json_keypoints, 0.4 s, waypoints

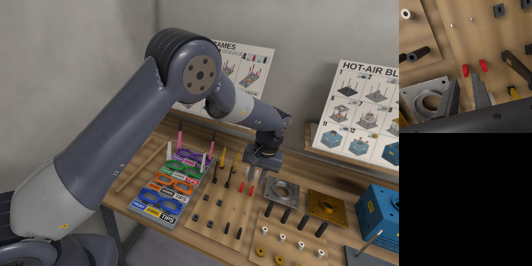R 282 -526 77, 0 0 -100, 56 83 0, 22. Camera -154 -221 568, 81 -19 -55, -18 -98 8
{"arm": {"points": [281.4, -526.5, 197.2, 270.4, -543.7, 77.2, 293.5, -509.1, 77.3]}}

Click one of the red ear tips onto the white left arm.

{"arm": {"points": [281.6, -525.7, 141.0, 270.2, -542.9, 21.0, 293.6, -508.6, 21.0]}}
